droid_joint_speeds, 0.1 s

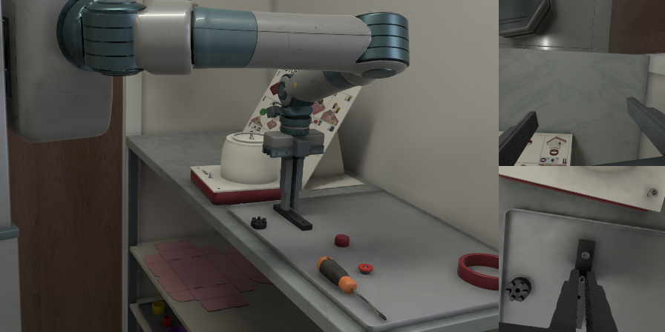R joints 93 34 -116 113 -98 67 1, 535 -155 35, 1 0 -100, 98 -19 0, 10. L joints 107 62 -99 95 99 -96 33, 595 446 267, 0 0 -100, 0 100 0, 128. Torso joints 769. Base. Camera -430 -1273 554, 58 76 -28, 81 -59 5

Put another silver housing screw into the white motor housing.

[0.14, 0.04, 0.08, 0.08, 0.15, 0.11, -0.02, 0.95, 0.00, 0.00, 0.00, 0.00, 0.00, 0.00, 0.00, 0.00, 0.000, 0.000, 0.000, 0.00]
